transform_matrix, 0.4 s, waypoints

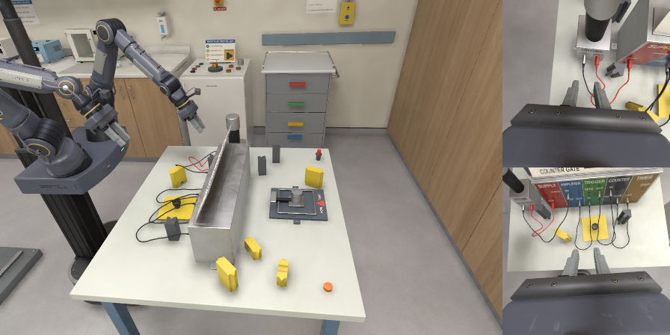R 375 -230 1101, 54 0 -84, 0 -100 0, 28. L 567 79 988, 48 -2 -88, -3 -100 1, 28. Base. Camera 894 -1081 1574, -8 82 -57, 100 7 -4
right matrix: 0.840 -0.002 0.543 0.375 -0.003 -1.000 0.001 -0.230 0.543 -0.003 -0.840 1.101; gripper: 0.028
left matrix: 0.879 -0.031 0.475 0.567 -0.025 -1.000 -0.019 0.079 0.476 0.005 -0.880 0.988; gripper: 0.028
base: 0.000 0.000 0.000

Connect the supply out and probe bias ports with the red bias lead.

right matrix: 0.838 -0.003 0.545 0.367 -0.004 -1.000 0.001 -0.235 0.545 -0.003 -0.838 1.106
left matrix: 0.867 -0.018 0.498 0.497 -0.016 -1.000 -0.008 0.131 0.498 -0.001 -0.867 1.029
